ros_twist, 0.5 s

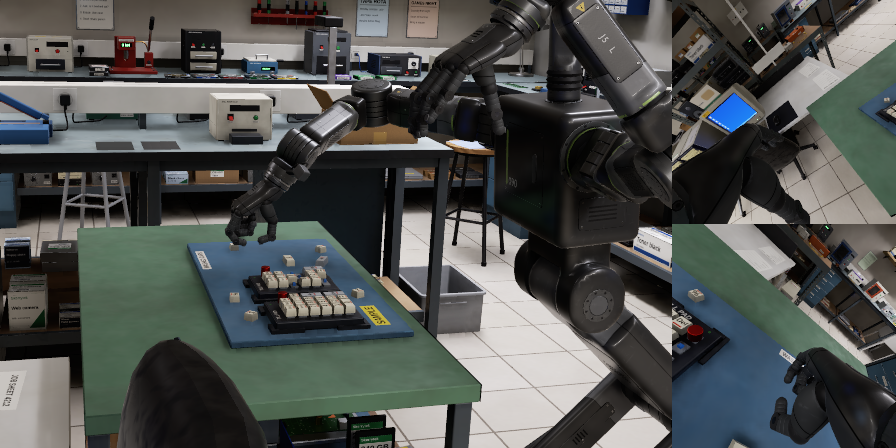R 553 -266 51, -4 0 -100, 100 1 -4, 11, tips 17 28 106, 18 66 108, 6 43 74, -9 40 66, -21 39 59. L 419 442 412, 0 0 -100, -100 0 0, 96, tips 15 12 123, 21 -106 124, 4 -106 125, -13 -107 122, -28 -104 102. Base. Camera 909 1575 589, -27 -93 -25, -96 27 4

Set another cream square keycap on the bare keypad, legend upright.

right_twist: {linear: {x: 0.031, y: -0.198, z: -0.033}, angular: {x: 0.00, y: -0.07, z: 0.01}}
right_gripper: {position: 0.011}
right_thumb: {thumb_x: 0.000, thumb_y: 0.000, thumb_z: 0.000}
right_index: {index_x: 0.000, index_y: 0.000, index_z: 0.000}
right_middle: {middle_x: 0.000, middle_y: 0.000, middle_z: 0.000}
right_ring: {ring_x: 0.000, ring_y: 0.000, ring_z: 0.000}
right_little: {little_x: 0.000, little_y: 0.000, little_z: 0.000}
left_twist: {linear: {x: 0.000, y: -0.001, z: 0.001}, angular: {x: 0.00, y: 0.00, z: 0.00}}
left_gripper: {position: 0.096}
left_thumb: {thumb_x: 0.000, thumb_y: 0.000, thumb_z: 0.000}
left_index: {index_x: 0.000, index_y: 0.000, index_z: 0.000}
left_middle: {middle_x: 0.000, middle_y: 0.000, middle_z: 0.000}
left_ring: {ring_x: 0.000, ring_y: 0.000, ring_z: 0.000}
left_little: {little_x: 0.000, little_y: 0.000, little_z: 0.000}
cmd_vel: {linear: {x: 0.000, y: 0.000}, angular: {z: 0.000}}
